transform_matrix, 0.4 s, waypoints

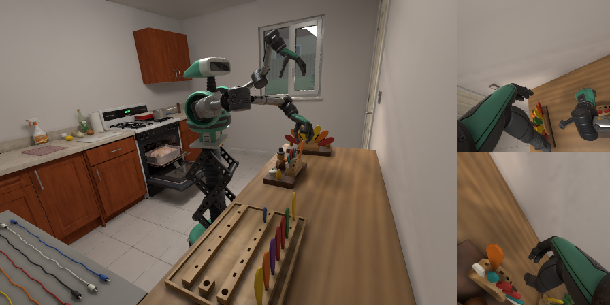R 541 -205 1075, -9 -42 -90, 97 -22 1, 28, tips 15 25 124, 23 68 126, 6 69 126, -10 41 65, -21 39 60. L 491 -41 1394, 0 0 -100, -100 0 0, 96, tips 15 12 123, 21 -106 124, 4 -106 125, -13 -107 122, -28 -104 102. Base. Camera 452 -1299 1402, -25 91 -33, 97 24 -8
right matrix: 0.204 0.975 -0.089 0.541 0.880 -0.223 -0.419 -0.205 -0.429 0.007 -0.903 1.075; gripper: 0.028; thumb: 0.015 0.025 0.124; index: 0.023 0.068 0.126; middle: 0.006 0.069 0.126; ring: -0.010 0.041 0.065; little: -0.021 0.039 0.060
left matrix: 0.000 -1.000 -0.003 0.491 -1.000 0.000 -0.003 -0.041 0.003 0.003 -1.000 1.394; gripper: 0.096; thumb: 0.015 0.012 0.123; index: 0.021 -0.106 0.124; middle: 0.004 -0.106 0.125; ring: -0.013 -0.107 0.122; little: -0.028 -0.104 0.102
base: 0.000 0.000 0.000

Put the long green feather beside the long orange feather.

right matrix: 0.218 0.973 -0.082 0.516 0.907 -0.233 -0.351 -0.370 -0.361 0.003 -0.933 1.073; gripper: 0.029; index: 0.023 0.069 0.126; little: -0.021 0.039 0.059
left matrix: 0.000 -1.000 -0.002 0.491 -1.000 0.000 -0.003 -0.040 0.003 0.002 -1.000 1.394
